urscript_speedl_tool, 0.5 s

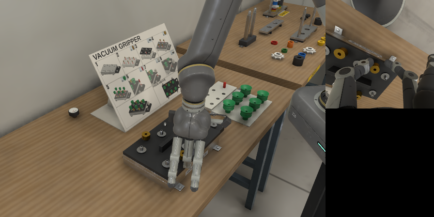R 82 630 678, 0 100 0, -22 0 -98, 30, tips 0 -29 176, 30 124 157, 0 24 178, -30 125 157. Base. Camera 1510, 0 56 83, 100 0 0

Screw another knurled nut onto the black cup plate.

speedl(in_tool([-0.068, -0.041, 0.001, 0.00, 0.00, 0.00]), a=5)
rq_move(210)
set_thumb([0.000, -0.004, 0.000])
set_index([0.000, 0.000, 0.000])
set_middle([0.000, 0.000, 0.000])
set_ring([0.000, 0.000, 0.000])
set_base([0.000, 0.000, 0.002])
